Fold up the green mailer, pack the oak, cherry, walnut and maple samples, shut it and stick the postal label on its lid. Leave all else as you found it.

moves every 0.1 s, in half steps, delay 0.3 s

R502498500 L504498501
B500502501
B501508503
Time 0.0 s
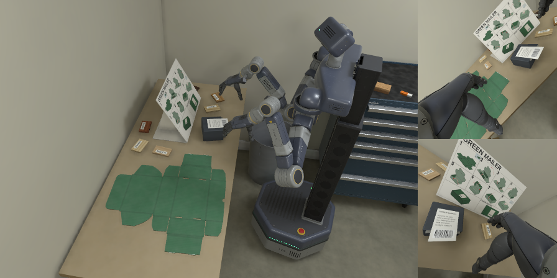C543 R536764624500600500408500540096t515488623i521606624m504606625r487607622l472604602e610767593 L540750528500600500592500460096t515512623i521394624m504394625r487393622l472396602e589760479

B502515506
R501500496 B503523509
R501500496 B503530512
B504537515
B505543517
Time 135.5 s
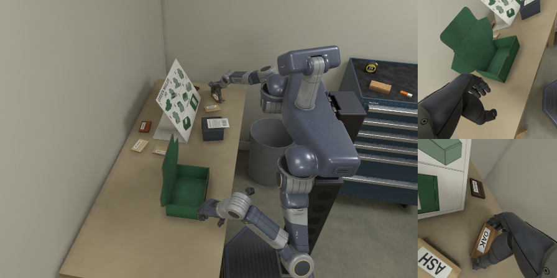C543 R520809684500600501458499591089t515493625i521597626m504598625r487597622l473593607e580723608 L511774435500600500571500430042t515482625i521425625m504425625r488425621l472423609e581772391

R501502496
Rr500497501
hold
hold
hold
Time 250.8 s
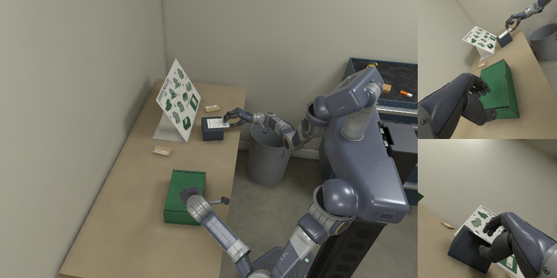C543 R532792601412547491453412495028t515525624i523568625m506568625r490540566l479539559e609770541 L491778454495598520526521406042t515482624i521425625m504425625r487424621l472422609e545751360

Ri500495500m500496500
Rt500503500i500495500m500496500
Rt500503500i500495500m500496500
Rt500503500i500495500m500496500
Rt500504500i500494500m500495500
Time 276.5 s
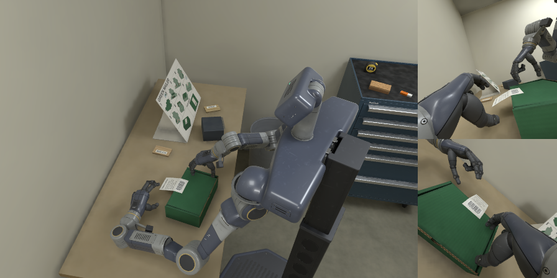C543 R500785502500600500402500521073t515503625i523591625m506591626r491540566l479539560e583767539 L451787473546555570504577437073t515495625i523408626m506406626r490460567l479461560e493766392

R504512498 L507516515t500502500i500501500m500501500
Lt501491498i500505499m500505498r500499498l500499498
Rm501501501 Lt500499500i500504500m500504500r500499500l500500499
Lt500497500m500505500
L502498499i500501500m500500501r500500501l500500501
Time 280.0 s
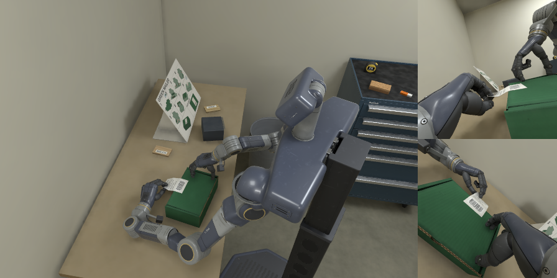C543 R500789502498600501402498521073t515503625i524591625m506590625r491540566l479539560e586769538 L457795491546551573508579439000t515461625i524445626m506448626r490460566l478461560e494768401

Lt502479491i498509496m499511494
Lt502480492r500500497l501499497
Lr500500497l501499497
Lr500500497
Lr500500497l500500498
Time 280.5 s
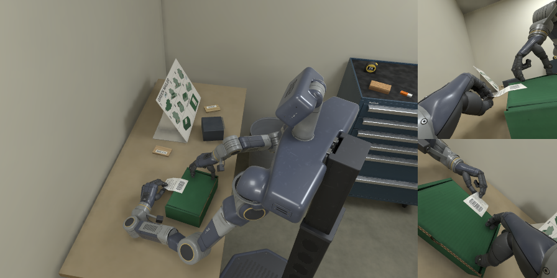C543 R500789502498600501402498521073t515503625i524591625m506591625r491540566l479539560e586769538 L457795491546551573508579439000t515458624i523446625m507449625r490460564l479461557e494768401

Lr500500497l500500498
Ll500500498
Rm500505501 Lr500499497l500499498
hold
hold
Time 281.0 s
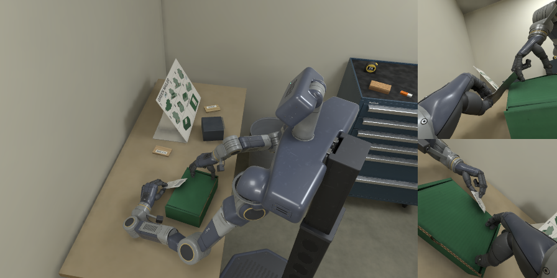C543 R500789502498600501402498521073t515503625i524591625m506591625r491540566l479539560e586769538 L457795491546551573508579439000t515458624i524446625m507449625r491460559l479460554e494768401

Lr499499499l500499499
hold
Rm501505501
Lr500498499
hold
hold
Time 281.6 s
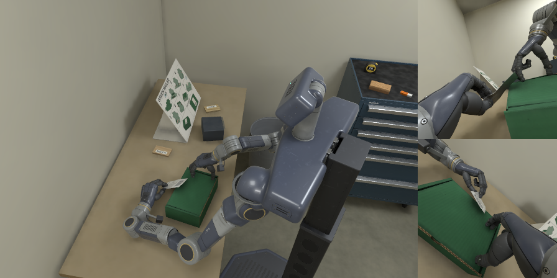C543 R500789502498600501402498521073t515503625i524591625m506591625r491540566l479539560e586769538 L457795491546551573508579439000t515458624i524446625m507449625r490459556l478458551e494768401

hold
L500500500
hold
hold
hold
L500492500505500515500
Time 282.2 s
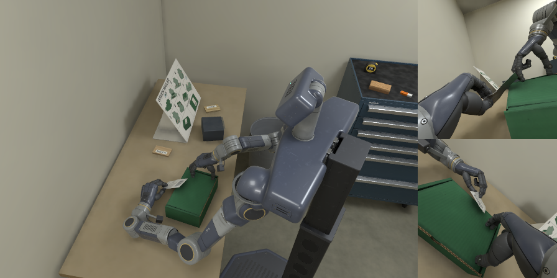C543 R500789502498600501402498521073t515503625i524591625m506591625r491540566l479539560e586769538 L457796491546551573508579439000t515458624i524446625m507449625r490457556l478458551e494768401

L502484499510500528500
L502482499513500534500
L502482499513500534500
L504482498513502534500e502500490
L504482498513500534500e503500488
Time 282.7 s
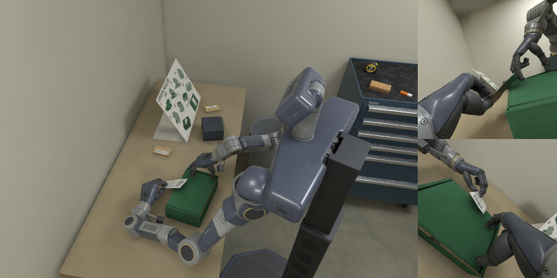C543 R500789502498600501402498521073t515503625i524591625m506591625r491540566l479539560e586769538 L456794491540553575499582442000t515458624i524446625m507449625r490457556l478458551e494769401

L505482498513500534500
L508482499513500534500
Rm501505502 L507484497513500534500
L507484497513500534500
L509484496513500534500
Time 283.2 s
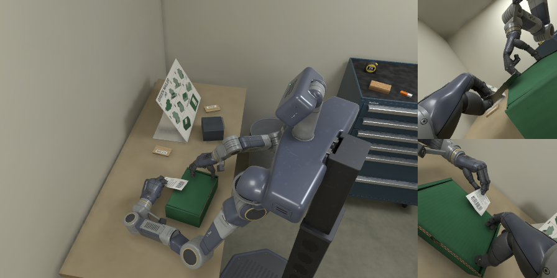C543 R500789502498600501402498521073t515503625i524591625m506591625r491540566l479539560e586769538 L457789491523554581472583452000t515458624i524446625m507449625r490457556l478458551e496770398

L512486497513500534500
L512488497511500535500
L511488495510500533500
L507492497509502520500
hold
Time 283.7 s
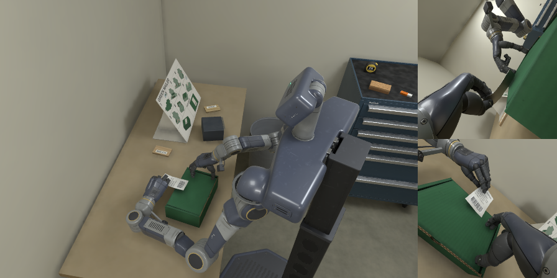C543 R500789502498600501402498521073t515503625i524591625m506591626r491540566l479539560e586769538 L458785490506548587446575462000t515458624i524446625m507449625r490457556l478458551e501772397

Rm501505501 L500500500500500500500
L500500500
Lt501482493m498511494
L502498499
L505492498502500504500e500498491
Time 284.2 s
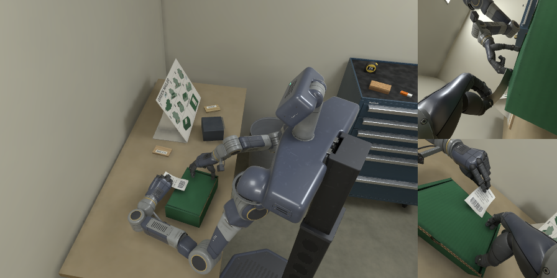C543 R500789502498600501402498521073t515503625i524591625m506591626r491540566l479539560e586769538 L459783490499544590435568466000t515458624i524446625m507449625r490457556l478458551e503773396

L510486498503500507500
L512482497503500507500
L513482494503500507500
L513482494
L514482496
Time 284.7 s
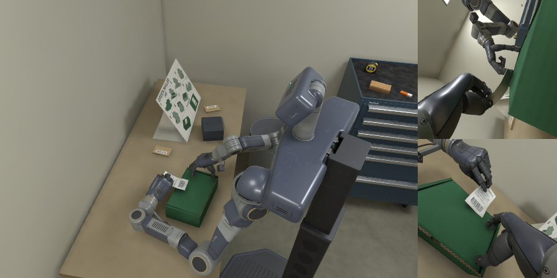C543 R500789502498600501402498521073t515503625i524591625m506591626r491540566l479539560e586768538 L460781490497543590433566467000t515458624i524446625m504450625r490457556l478458551e504773395

Rm501505501 L514482496
Rm501505500 L514482496
L513482494
L513482494
hold
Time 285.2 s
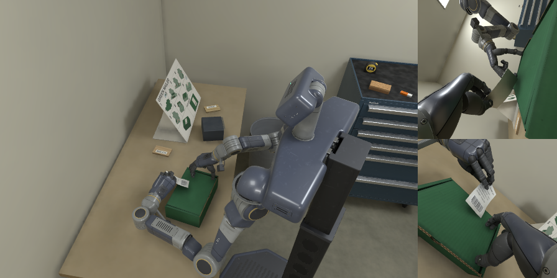C543 R500789502498600501402498521073t515503625i524591625m506591625r491540566l479539560e586769538 L464776488496542591431565467000t515458624i524446625m504450625r490457556l478458551e507775394

L504496498
hold
Ri500499500
Rm500505502
L504494498499500498500
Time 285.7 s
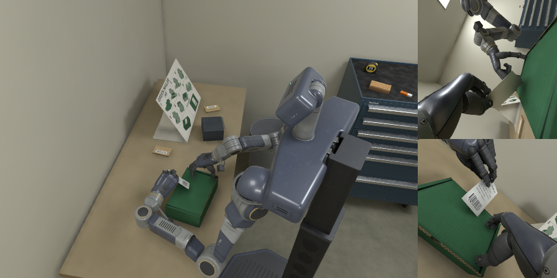C543 R500789502498600501402498522073t515503625i524591625m507591625r491540566l479539560e587769538 L466773488496542591431565467000t515458624i524446625m504450625r490457556l478458551e510776393

L509488496497500493500
L514486496495500489500
L515486495495500489500t501482493
L517486494495500489500
L517490494497500488500
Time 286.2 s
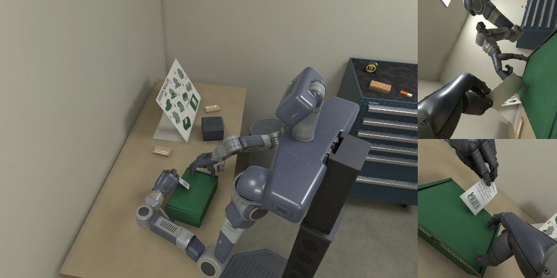C543 R500789502498600501402498521073t515503625i524590625m506591625r491540566l479539560e586769538 L467772487498543590433567466000t515458624i524446625m504450625r490457556l478458551e510776393

L512494497499500492500
hold
Rm501505501
hold
L502500499498502496500
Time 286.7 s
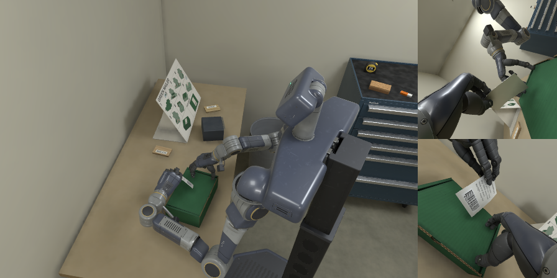C543 R500789502498600501402498521073t515503625i524590625m506591625r491540566l479539560e586769538 L471769486501546589439571464000t514458624i524446625m504450625r490457556l478458551e514777393

L516508502497500484500
L530516504494498472500
Rm501505502 L536522508493496466500t500483493e543514507
L535526511493496464500
L528528509494496468500
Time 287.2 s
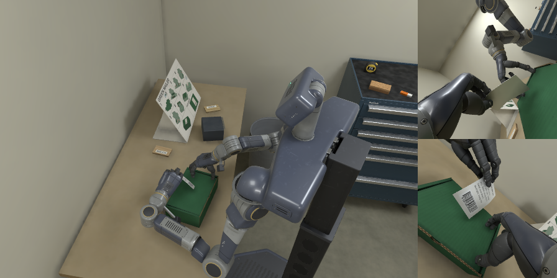C543 R500789502498600501402498521073t515503625i524590625m506591625r491540566l479539560e586768538 L473770486505547588446575463000t514458624i524446625m504450625r490457556l478458551e515778393

L518528507497496473500
Rm501504501 L510530502496498482500
L504530498498500490500
L500528496498500496500
L499526494498500496500
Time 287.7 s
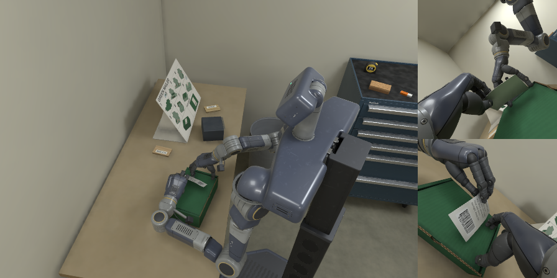C543 R500789502498600501402498521073t515503625i524590625m506591626r491540566l479539560e586769538 L481778488516548586471586458000t514458624i524446625m504450625r490457556l478458551e526781397

L498524495
L498518496
L499510498i498509496
hold
hold
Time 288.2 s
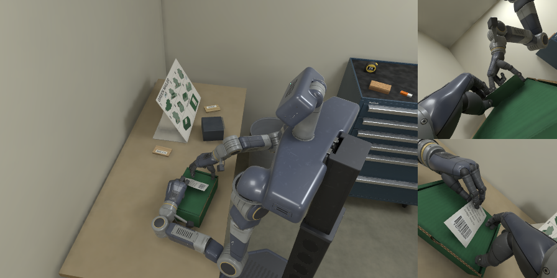C543 R500789502498600501402498521073t515503625i524590625m506591625r491540566l479539560e586769538 L481785487518549585474586456000t514458624i524446625m504450625r490457556l478458551e528781398

hold
R501502497
R499492498
R492484492497508497500m500504500
R487478486499516498500m500499499
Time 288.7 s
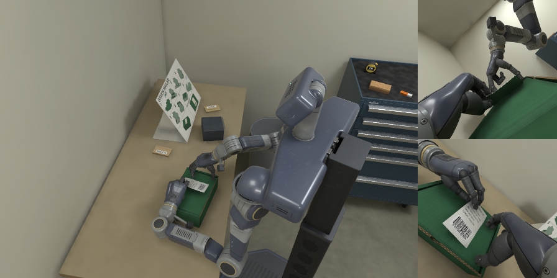C543 R500789502498600501402498521073t515503625i524590625m506591626r491540566l479539560e586769538 L481786487518549585474586456000t514458624i523447625m504450625r490457556l478458551e527781398

R476482471499526498500m499497499 L501502497498500496500
R467492460500530500500m499496499 L500504496498500495500
R478508470500520500500 L498504496
R493518490 L499502498499500498500
R502520499e507504501 Lt499482492
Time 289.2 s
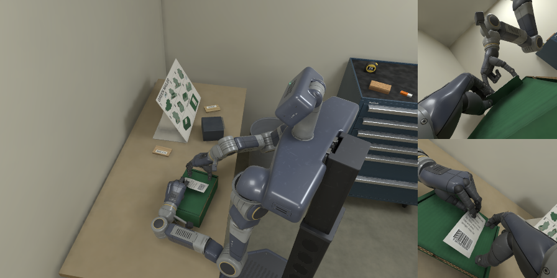C543 R496785498500600500407500536074t515503625i524590625m507593626r491540566l479539560e576767536 L480786487519549585476586456000t514458624i523447625m504450625r490457556l478458551e527781398

R504514500501500502500
R503510501
R503512501 Lt499485494i498507497m501510494
Ri499500500 Lt500483493m501511494
Lt500482492i498507497m501512493
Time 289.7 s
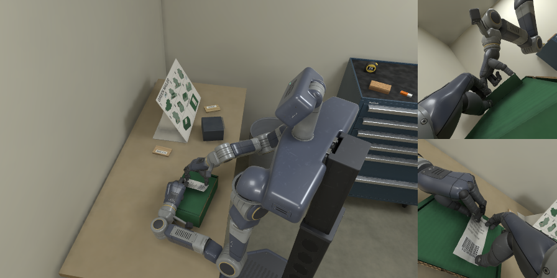C543 R494788495499600500409499541073t515503625i524591625m506591625r491540566l479539560e572768534 L480787487520549585477586455000t513459624i523447624m504449625r490457556l478458551e527781397

R503510501m501500501
Rm501501501
Lt500486495i499505498m501509495
Ri499501501 L502496499t500495499i500502500m500503499
Lt500501500i500499500m499499500
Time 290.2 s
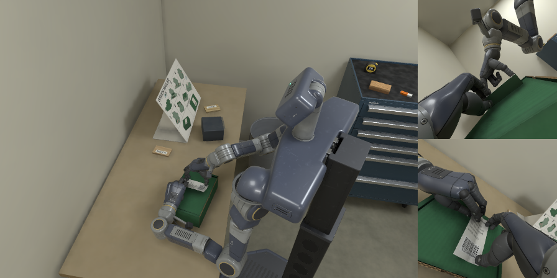C543 R493789495498600500409498541072t515503625i524590625m506590625r491540566l479539560e573768534 L480787487520549585477586455000t513459624i522448624m504449625r490457556l478458551e527781397

L502494499t500502500i500498500m499498500
Ri499501500 L502492499t500503500i500496500m499497500
Rm500502501 L499492498t500503499i500495500m499495500
L498494495496500502500t501510499i501489501m500488500r500502504l500501501
L496494486494500501500t502510499i501491501m501489500r500501504l501502505
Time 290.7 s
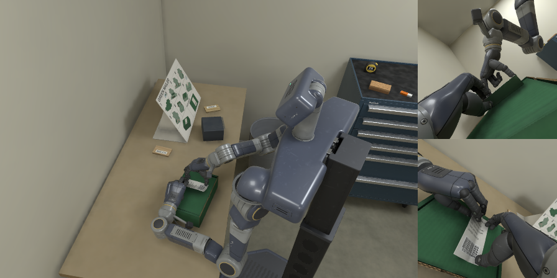C543 R493789495498600501409498541072t515503625i524590626m506590625r491540566l479539560e573768534 L480786487520549585477586455000t513461624i522447624m504448625r490457556l478458551e527781397

Ri500502500m500501501 L495494478492498501500t502509499m502492500r500502507l500501504
Rt501505500i500499500m500498500r500500499l500500499 L490494474488500503500t502506499i501497500r500500504l500501503
Rt501510500i500495500m500495500r500500497l500500497 L488492468486502502500t501503500m501499500r500500503l500500502
Rt501513500i500493500m500494500l501500497 L488492464483502501500t501501500m501499500r500500502e487494482
Rt500496500i500499500m500502501r500500501l500500501 L491492460480502500500r500500502l500500502e488492479
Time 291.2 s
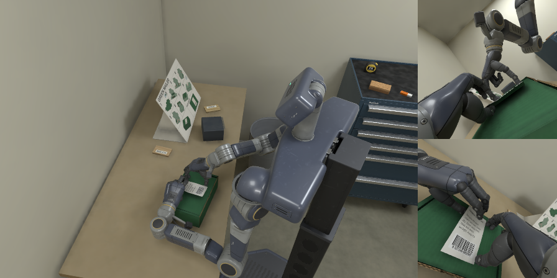C543 R493789496498600501409498541073t515503625i523592626m506590625r491540566l479539560e572768534 L479785484519554582476584451024t515474624i523435625m505435625r490459561l478460555e528781397

Rl500500502 L500492461471502504500t500498501r500500502
Ri501500500m500505501 L507494462462502508500t500498501r500500502l500500502
Rt500494499 L510496463458500510500t500497501r500501501
Rm500504501 L508496464458500510500t500497500r500501501
Rt500499500 L508498464460502509500
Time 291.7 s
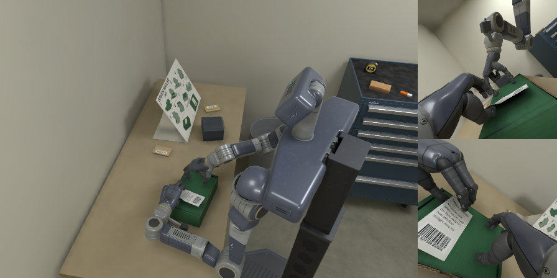C543 R493789496498600501409498541069t515506625i523591626m506589625r491540566l479539559e573768534 L477784473518571568473570434027t516476624i524434625m506434625r490459565l478460558e525780393

L509498465460502509500t499498500l501501501
Rm499504501 L510500467458500510500e469486470
L508502470461502511500
Ri500498500 L505512478475502507500
Rm500505502 L505522487488500503500
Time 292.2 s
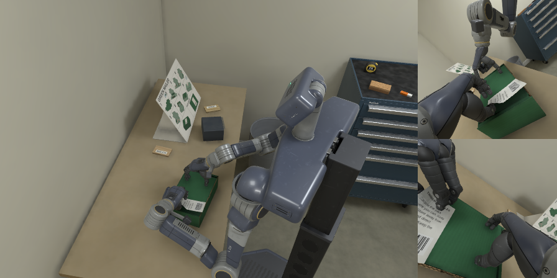C543 R493789496498600501409498541073t515502625i524591625m507590625r491540566l479539560e573768533 L479784462511593536468538413023t515472624i524434625m506434625r490460566l479461559e522778388

Rm500505502 L504516494494500501500
L502504499
Ri499500500
Ri500501500
hold
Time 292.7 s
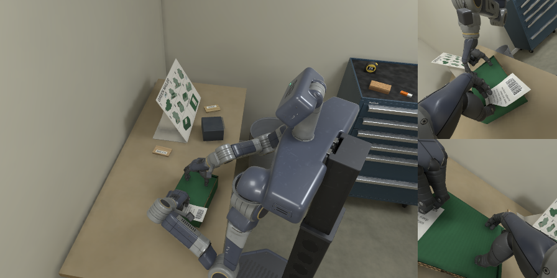C543 R493789495498600501409498541073t515502625i524590625m506590625r491540566l479539560e572768534 L480788457507598519466520408023t515472625i524434625m506434625r490460566l479461560e519777385

Ri500501500
R503500501t500507500i500491500m500493501
R503484501t500510500i500488500m500488500 Lt499501500
R511474504498492496500t500510500i500488500
R527474506498480495500t500510500i500488500m500487499
R537482510498470495500t500510500i500488500m500488500 L506494508
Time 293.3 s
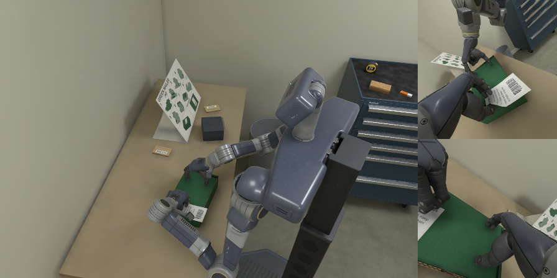C543 R493788495499600501409498541071t515504625i524589625m506590626r491540566l479539560e572768534 L479788457507598519466520408023t515472625i524434625m506434625r490460566l479461560e519777385

R542488510499466494500t500509500i500488500m500488500e540494526 L505484526
R542492512499466492500t500510500i500494500m500495500 L504484544498502501500t501500500
R541494513499466492500t500510500i500495500m500495500 L504492557496504502500
R541494513499466492500t500509498i499495499m500495499r499500499l500500499 L504498564
R542492512499466492500t500503500i500498500m500497500r499500500l501500500 L505500566497502503500t500500499
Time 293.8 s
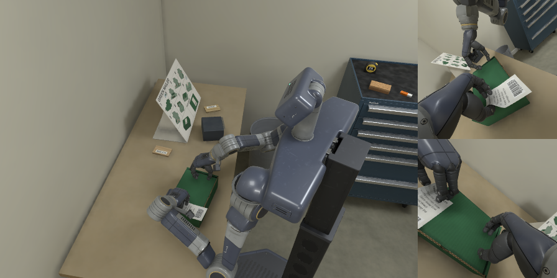C543 R500783497503600500403503522035t515519625i524569626m506569625r491540566l479539560e577767538 L480786459507598519466520408024t514472625i524434625m506434625r490460566l479461560e517776385

R535494509499474494500t500508498i499496499m500497499 L507500565497504503500
R517496503499488498500t501518495i499492498m500493497r500500498l500500498 L507500565496504502500
Rt500502500i500499500m500499500r501500500l500500501 L504500564496502502500
Rt500494502i501504501m500502501r500500501l500500501 L505502561497502503500
Rt499489503 L505504550494502505500t500500501e458478529
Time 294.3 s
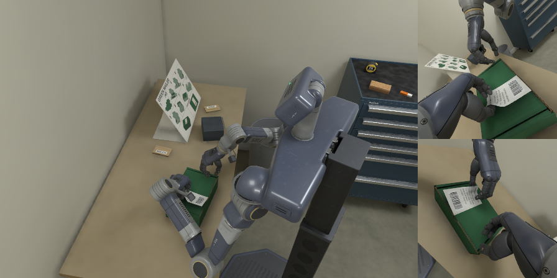C543 R511782501510600501401510492018t515530624i523563625m506563625r490540566l479539559e587765543 L480785476506599515463516409023t515472624i524434625m506434625r490460566l479461560e503772389

L506510532487500506500
L504510518487500506500t500499501
hold
L502500499
hold
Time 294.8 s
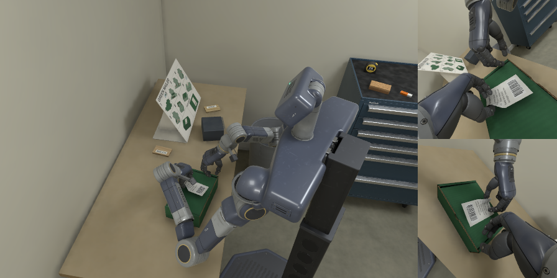C543 R511782501510600501401510491018t515530624i524564625m506563625r490540566l479539560e588765543 L481787491504600507460508409024t515473624i524434625m506434625r490460566l479461560e491766398

hold
hold
R498502486 L502502499495500502500
R492506473 L504504498491500504500t500501500
R490508467 L504504498489500505500
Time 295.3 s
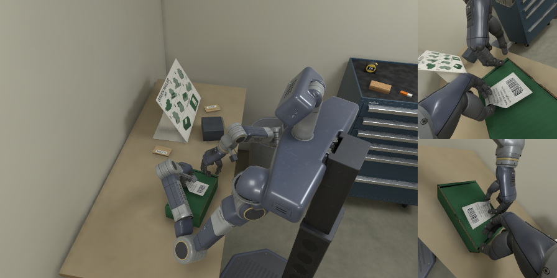C543 R511782501510600501401510491019t515530624i524564625m506563625r490540566l479539560e588765543 L481787492502600505460505408023t515472625i524434625m506434625r490460566l479461560e490765399

R491508469 L502504499490500507500t500501499
R494508472e479498496 L503504501493500503500
R497510477 L504506498
R496512482500500500500 L503508497i500499501
R496512486 L501510497i500498501
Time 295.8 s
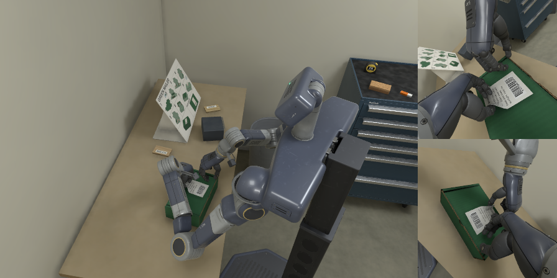C543 R509783494510599501401510491019t515530624i524564625m506563625r490540566l479539560e583766541 L481788491499600497460497408023t515473625i524434625m506435625r490460566l479461560e488763401

R499508492 Lt501494499i500501500m500501500r500500499l500500499
Lt501490498i500502499m500503499r500500497l500500497
Lt501488497i499504499m500504499l501500497
Lt501492498i499502500m500503500r500500497
R500500500 Lt501496499m500500501r500500497l501499497
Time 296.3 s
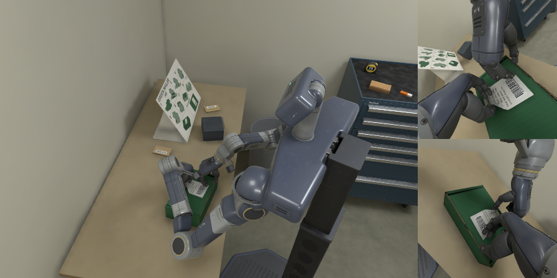C543 R508786490510599501401510491019t515530624i524564625m506563625r490540566l479539560e581766540 L482789492499600497460497408022t515473624i524435625m506436624r490460566l479461559e488763401

R500506500 Lt501496499
R500514500 Lt501497500r500500497
R500514500 Lt501499500i500501500r500499498l500499499
R499510498 Lm500498501
R495506489 Lt500500501r499499501l500500501
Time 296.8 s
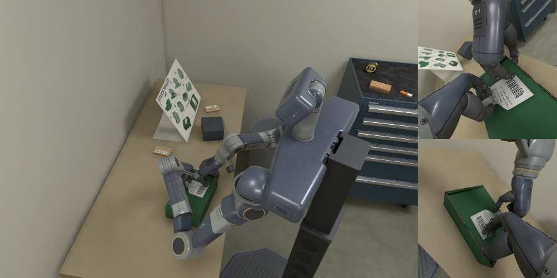C543 R508787490510599501401510491019t515530624i524564625m506563625r490540566l479539560e581766540 L482789492499600497460497408017t515469623i523436624m506439624r490460561l479460555e488763401

R495504478 Lt500501501i500500501r499500502l500501502
R493502470 Lr500500503l500501503
R491502471m500501501 Lt500502500i500499501m500496501
R490502472i501503501 L500510496t500501500i500501501m500499501r500500502
R490502472i501504501 Ll500500501
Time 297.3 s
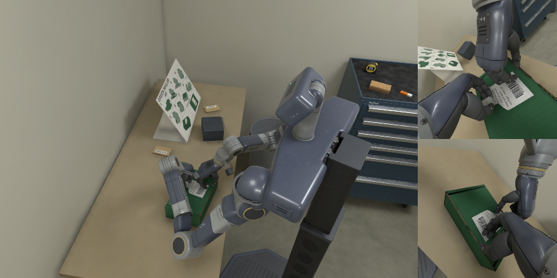C543 R507789489510600501401510492017t515530624i523561625m506563625r490540566l479539560e581767538 L482789492499600497460497408016t515468624i523436624m506439624r490459561l479460555e488763401

R491504471i501505501
R492504473m500502500 Lr500500501l500500501
R487502486 Li501500500
R482502499i500505502
R480502504m501502501
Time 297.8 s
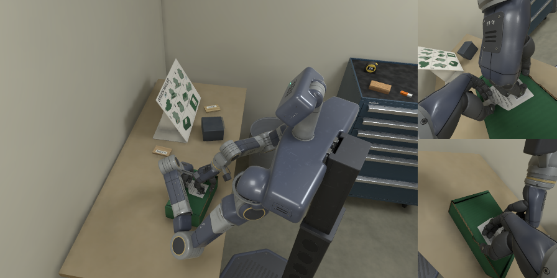C543 R504789481510600501401510492017t515530624i524562625m506562625r490540566l479539560e574767536 L482788492499600497460497408018t515470624i523437625m506438625r490459564l478461557e488763401

R482504508
R493504514e502494510
R503504523i501507502m500501501
R508506527 Lr500500501
R510506528i501505501m499500500 Ll501500501
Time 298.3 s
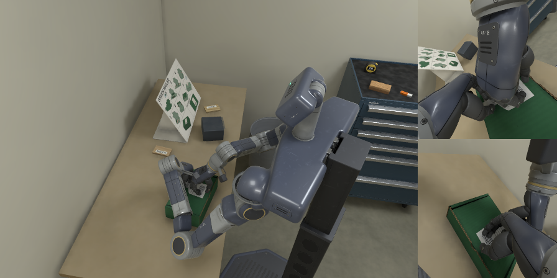C543 R500789480510600501401510491018t515530624i523561625m507564625r490540566l479539560e570766535 L482788492499600497460497408018t515470624i524437625m506438625r490459564l478461558e488763401

R512506527
R512508527i500503500m500499499
R512508527i500501500
R511508526
R507508516i499499499
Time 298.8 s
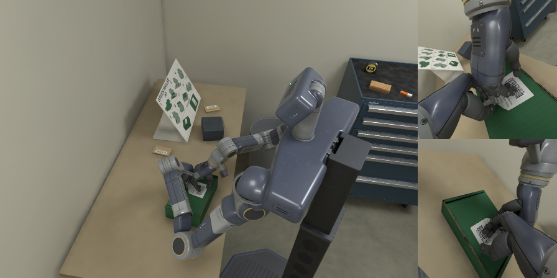C543 R501788486509600500401509491021t515530624i525567626m506564626r490540566l479539560e575766538 L482788492499600497460497408018t515470624i524437625m506438625r490459565l479461559e488763401

R504508509i499498499
hold
Ri499498500
hold
Ri499498500 Lt500503500i500496500m500496500
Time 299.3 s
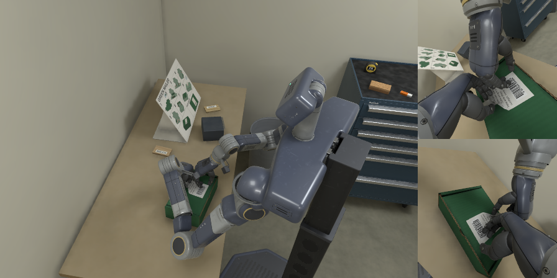C543 R503788491509600500401509491020t515530624i524566625m507564625r490540566l479539560e580767539 L482788492499600497460497408018t515470624i524437625m506438625r490459565l479461559e488763401

Ri499498500 L499510494t500509500i500491500m500490500
Ri499498500 L499510492t500513500i500487500m500486500r500500501l500500501
L499510492t500514501i500487501m500486501
Lt500512500i500487501m500488501
Ri500498501 L500508496t500510500i500486502m501489502
